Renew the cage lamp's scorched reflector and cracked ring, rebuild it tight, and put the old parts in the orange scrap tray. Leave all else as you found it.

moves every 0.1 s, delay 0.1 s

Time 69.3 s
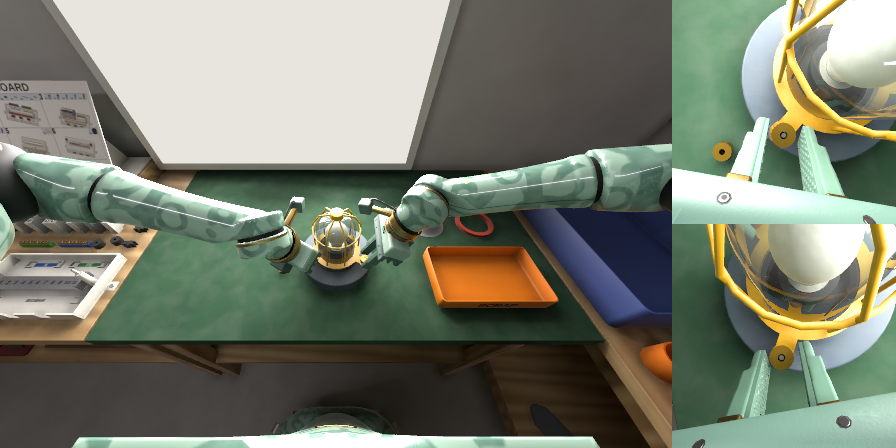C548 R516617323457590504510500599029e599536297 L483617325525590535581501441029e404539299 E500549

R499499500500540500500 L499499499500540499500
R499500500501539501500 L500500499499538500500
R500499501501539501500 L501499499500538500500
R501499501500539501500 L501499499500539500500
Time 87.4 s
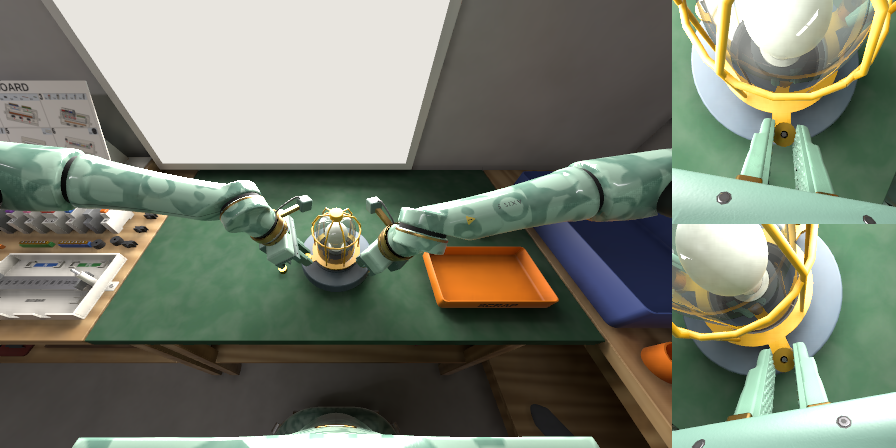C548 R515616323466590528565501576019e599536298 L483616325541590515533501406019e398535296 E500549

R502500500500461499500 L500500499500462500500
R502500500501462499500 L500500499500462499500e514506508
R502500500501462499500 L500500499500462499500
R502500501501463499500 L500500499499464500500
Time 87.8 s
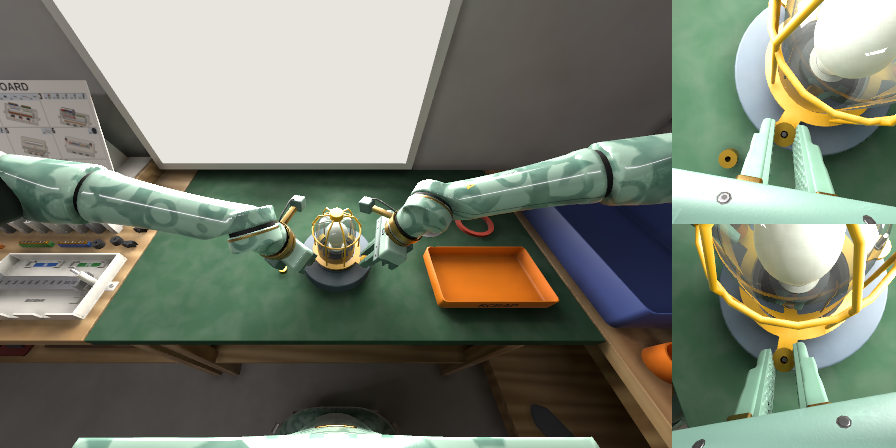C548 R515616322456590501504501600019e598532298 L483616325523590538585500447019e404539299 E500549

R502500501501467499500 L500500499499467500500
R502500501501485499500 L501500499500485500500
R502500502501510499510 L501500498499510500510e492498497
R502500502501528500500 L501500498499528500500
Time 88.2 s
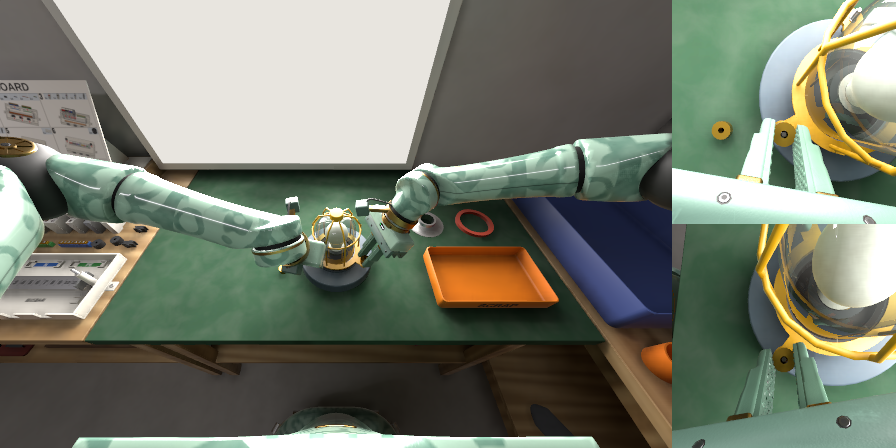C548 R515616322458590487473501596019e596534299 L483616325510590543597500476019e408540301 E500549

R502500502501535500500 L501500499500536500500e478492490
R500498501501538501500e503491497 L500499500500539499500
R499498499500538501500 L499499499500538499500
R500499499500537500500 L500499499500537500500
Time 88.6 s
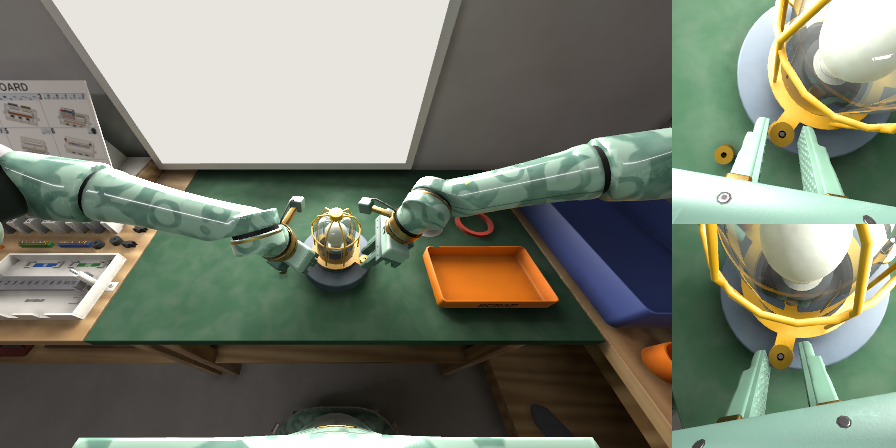C548 R516616322458590511525500597029e598530297 L483616325531590531571500429029e400536297 E500549

R500500501500538500500 L501500499500537500500
R500500502501540501500 L500500499500539500500
R500500501501541501500 L500499499500540500500
R500499500501541501500e481510510 L500499499500540500500
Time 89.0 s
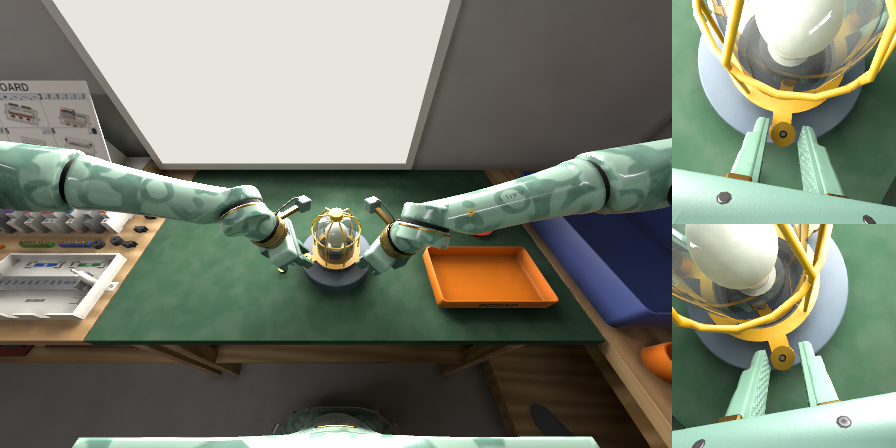C548 R516616323469590530569500573029e597534298 L483616324542590513528500404029e399533296 E500549

R500499500501538501500 L500500498499538500500
R500499500501534500500 L500500498499535500500
R501500500500524500500 L501499499500525499500
R500500500500511500500 L501499499500512499500
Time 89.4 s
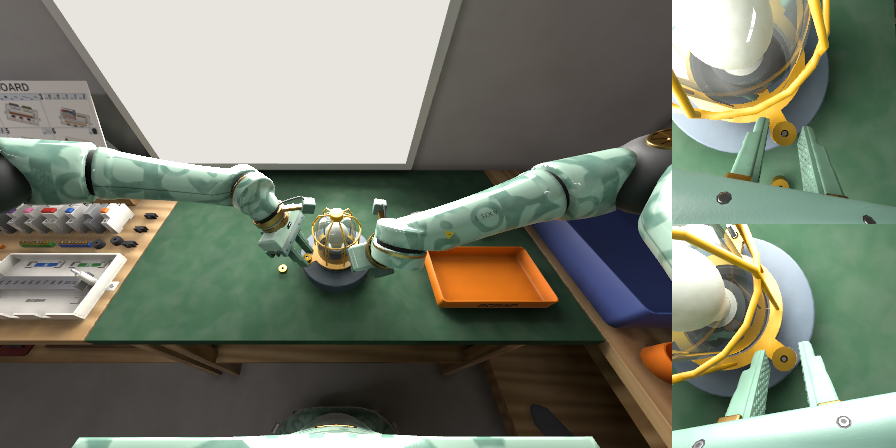C548 R516616323490590543597500523029e588538303 L483616324542590488472500404029e403536299 E500549

R500500499
hold
L500500499
R501499500500493500471 L500500499500493501471
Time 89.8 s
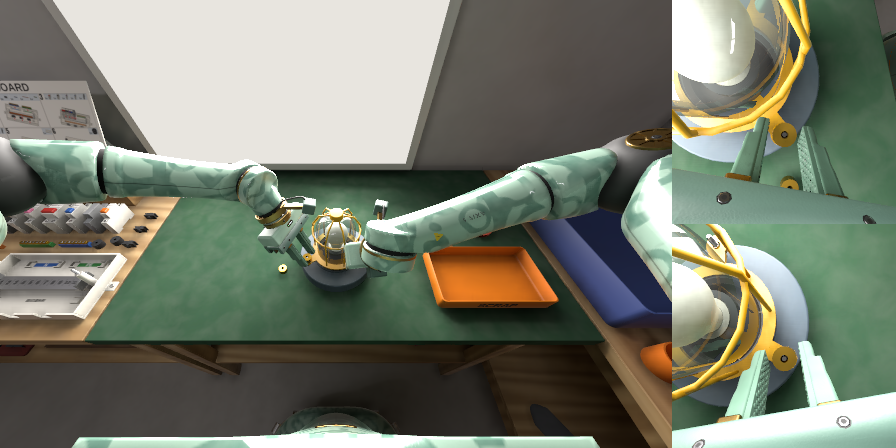C548 R516616323494590543599500513029e586539304 L483616324541590483462500408029e404537299 E500549

R501499499500480500500e514495494 L499500499500480501500
R500500498500470499500 L499500500501470500500
R500500498500463499500 L499500500501464500500
R501500498499460499500 L499500499500461500500e494493496
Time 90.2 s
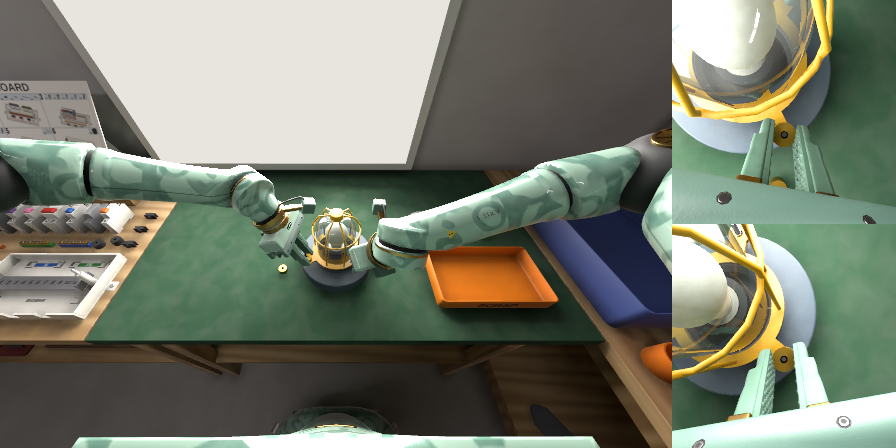C548 R516616323483590541592500539019e591537302 L483616325543590495487500401019e401535298 E500549

R501500498499461499500 L499500499500461500500
R501500498499462499500e510483494 L499500499500461500500
R502500498499462499500 L499500499500461501500
R502500499500461499500 L499500499500461501500
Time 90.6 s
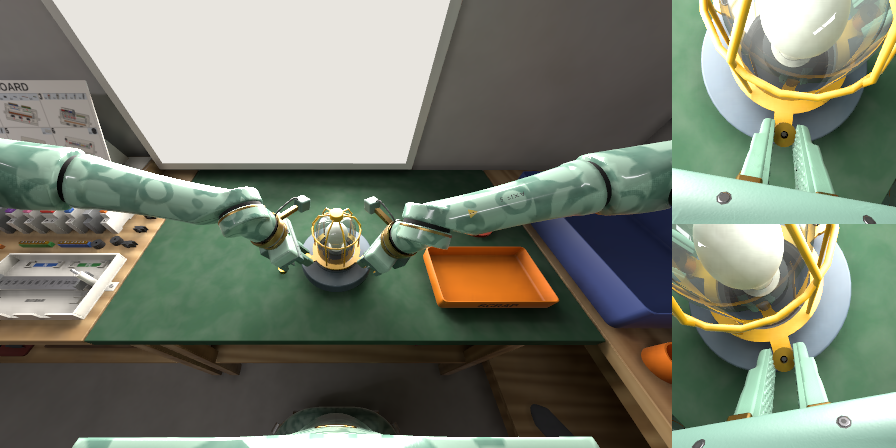C548 R515616322461590521548500588019e598531297 L483616325538590523551500414019e400534297 E500549

R502499499500462499500 L499500499500462500500
R502499500500464498500e498506502 L499499499500463500500
R502500500500465498500e500517502 L499499499500464501500
R503500500500466499500 L500500499500466501500
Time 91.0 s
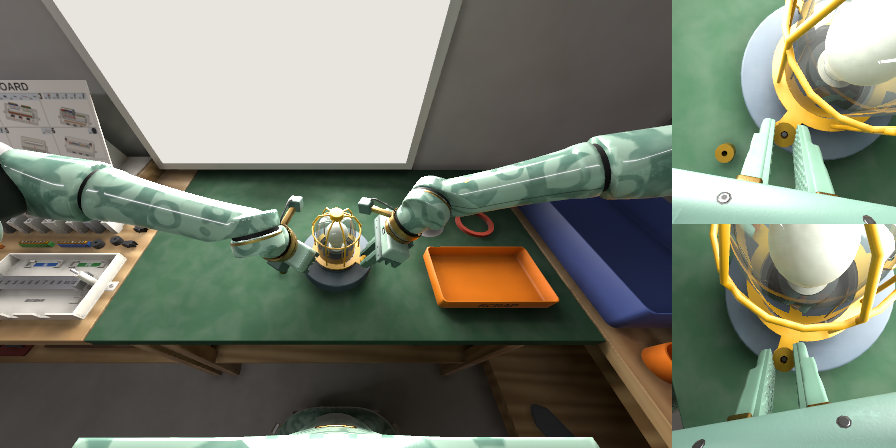C548 R515616322456590500501500600019e597530298 L483616325523590538586500449019e404538299 E500549

R502499500500473500500 L500499498500473501500
R502497500500486499500 L500497498500486500500
R502496500501495499500 L500497498
hold
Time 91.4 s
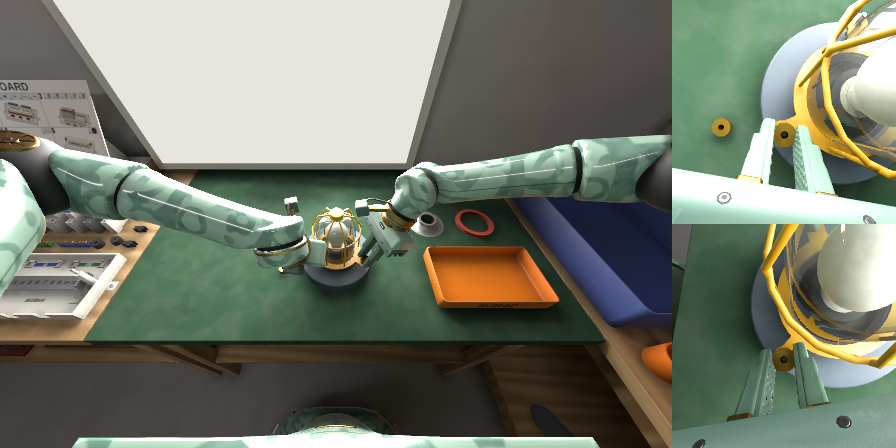C549 R515615321459590483464501593019e595535299 L483615325507590544599500485019e412539302 E500549

hold
R502499501
hold
L500496498
L500488498499501501500
R502496500 L499485494499505501500
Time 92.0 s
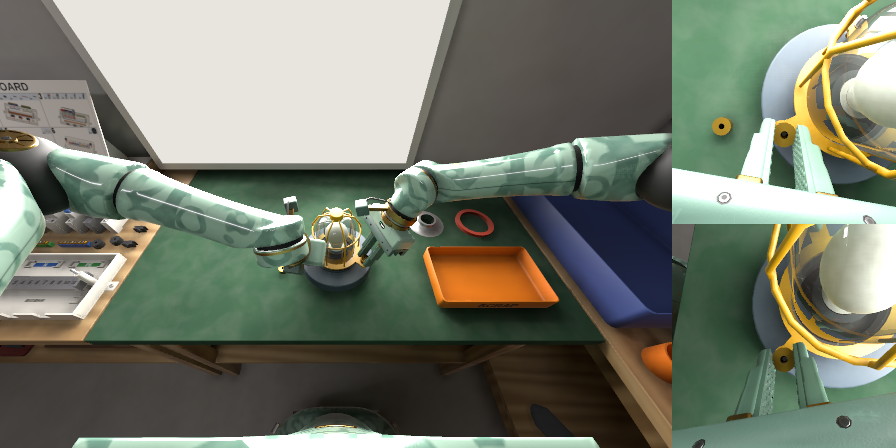C548 R515615321459590483462500593019e595535299 L482614325507590544599500485019e411538302 E500549

R502487500500502500500 L497491486500512500500
R504484496500506500500 L494500480500520500500e481496491
R506493486501513499500 L494507478500527500500e478498489
R507504479501521500500 L495512479500531500500
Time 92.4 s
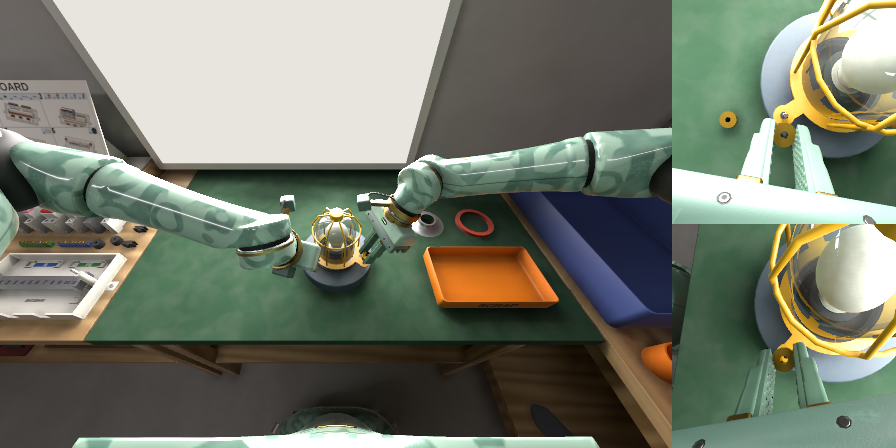C548 R516611320458590487469500595019e599531297 L481612319516590541593500463019e404536299 E500549

R508513476500529500500 L495516480499533500500
R507518478499533500500e517512490 L496518482499533500500
R506523481499534501500 L497520484500531499500
R506526487500531501500 L497521487500526499500e490509493
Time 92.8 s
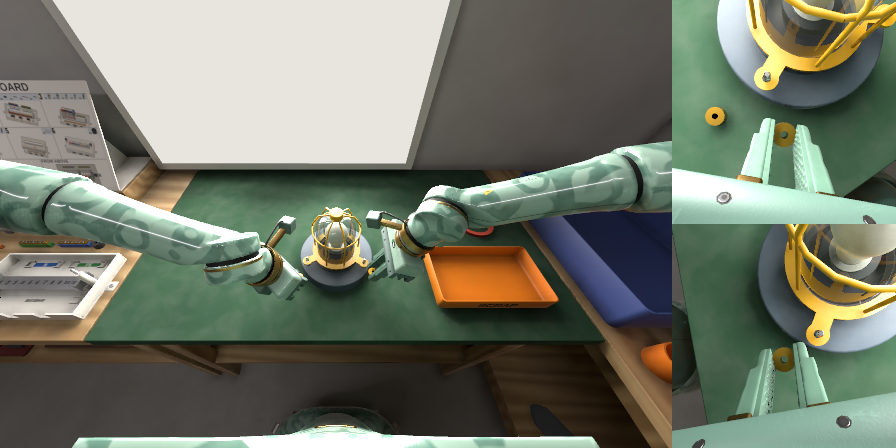C548 R519616312457590503506500600019e604533294 L479618311532590530568500427019e397537295 E500549

R503524493501522501500 L498520491500518500500e494513496
R501521497501513500500 L499518495500511500500e499512499
R501517498500506500500 L499514498e501509500
R501511499 L500510499e502507501
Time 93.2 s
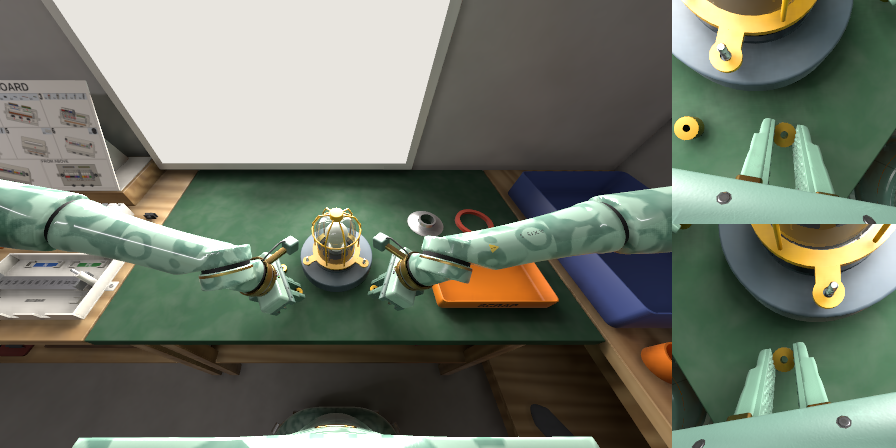C548 R521627308460590517540500592019e607544292 L478627307540590520544500410019e394542293 E500549

R501505500 Le502503501
R500502500500500500514 L500501500500500500514
hold
R500501500
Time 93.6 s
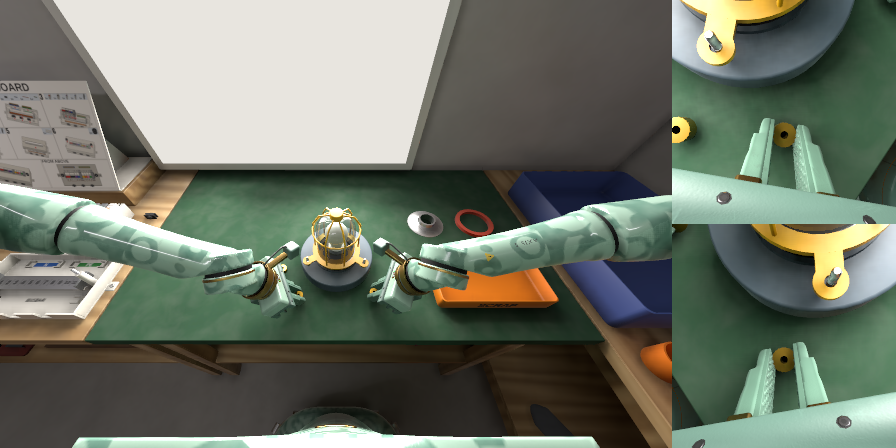C548 R521630308460590518541500591030e607547292 L478630307540590519543500410032e394543293 E500549

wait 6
L500499500
hold
hold
R505488498 L496488498
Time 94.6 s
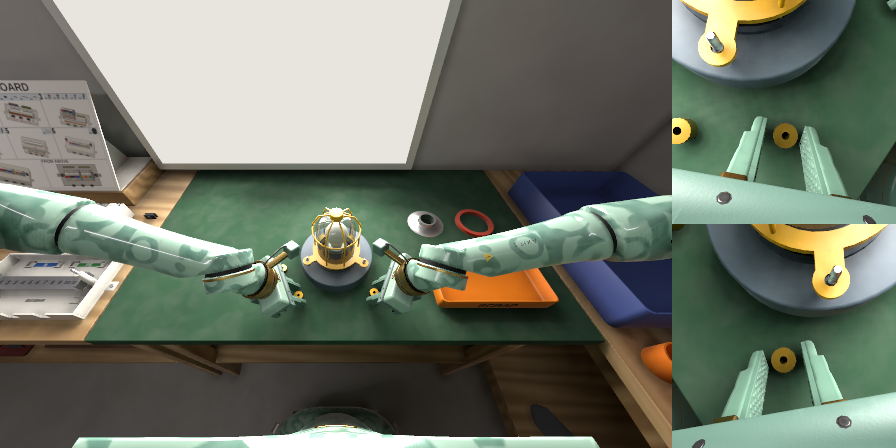C548 R521630308460590518541500591033e607547292 L478630307540590519543500410033e394543293 E500549

R512476496500501499500 L491475496500500501517
R524469499498506495500 L489461496499499503500
R535467505495512490535e513464489 L491452499497499505500
R545468511490517485500 L500448508495498508500
